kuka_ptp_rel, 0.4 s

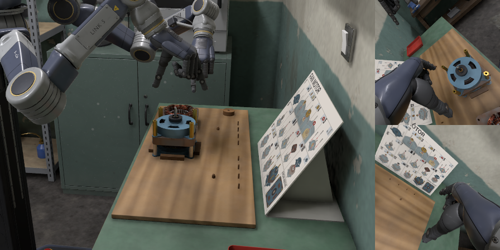R joints 49 77 -53 99 57 -98 33, 538 -254 313, -1 0 -100, 100 0 -1, 72, tips 15 -12 123, 15 106 124, 6 44 75, -10 40 66, -21 39 59. L joints 16 65 -40 68 74 -98 -53, 548 54 220, 0 1 -100, 0 100 1, 72, tips 15 12 123, 15 -106 124, 6 -44 75, -10 -40 66, -21 -39 60. Torso joints 644. Base. Camera 665 -1271 643, -10 92 -39, 99 11 2

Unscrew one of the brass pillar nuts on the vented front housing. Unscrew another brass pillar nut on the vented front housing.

R: PTP_REL {A1 0.04, A2 -0.27, A3 -0.17, A4 -1.05, A5 -0.12, A6 0.68, A7 -0.84}
R: GRIP(71.8)
L: PTP_REL {A1 -0.73, A2 0.44, A3 -0.13, A4 -1.46, A5 -0.14, A6 0.41, A7 -0.41}
L: GRIP(71.8)
SET_base({forward 1.0, left -1.2, turn_left 0.24})
